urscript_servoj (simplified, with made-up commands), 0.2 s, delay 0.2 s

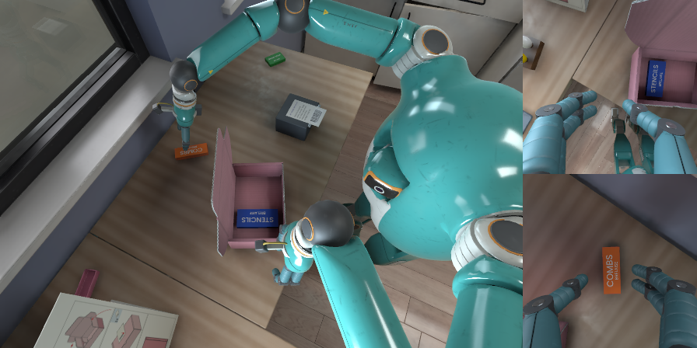R joints 110 44 -111 58 -64 57 -69, 670 -189 101, 27 6 -96, 18 -98 -1, 61, tips 0 -40 145, 12 39 146, -12 39 146. L joints 99 81 -68 133 -87 86 -13, 390 209 193, 27 0 -96, 2 -100 0, 36, tips 0 27 146, 12 -26 147, -12 -26 146. Torso joints 472. Base. Camera 406 337 824, 3 -47 -88, -100 1 -4
right: servoj([1.9276, 0.7621, -1.9311, 1.0197, -1.1163, 1.0015, -1.2122])
right: rq_move(131)
right: set_thumb([0.000, -0.040, 0.145])
right: set_index([0.012, 0.039, 0.146])
right: set_middle([-0.012, 0.039, 0.146])
left: servoj([1.7294, 1.4085, -1.1800, 2.3192, -1.5104, 1.4957, -0.2259])
left: rq_move(183)
left: set_thumb([0.000, 0.027, 0.146])
left: set_index([0.012, -0.026, 0.147])
left: set_middle([-0.012, -0.026, 0.146])
set_torso([0.472])
set_base([0.000, 0.000, 0.0000])

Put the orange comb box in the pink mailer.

right: servoj([1.8442, 0.7285, -1.9388, 0.9945, -1.1476, 0.9265, -1.1998])
right: rq_move(133)
right: set_thumb([0.000, -0.038, 0.145])
right: set_index([0.012, 0.037, 0.146])
right: set_middle([-0.012, 0.037, 0.147])
left: servoj([1.7291, 1.4101, -1.1796, 2.3201, -1.5100, 1.4950, -0.2263])
left: set_middle([-0.012, -0.025, 0.146])
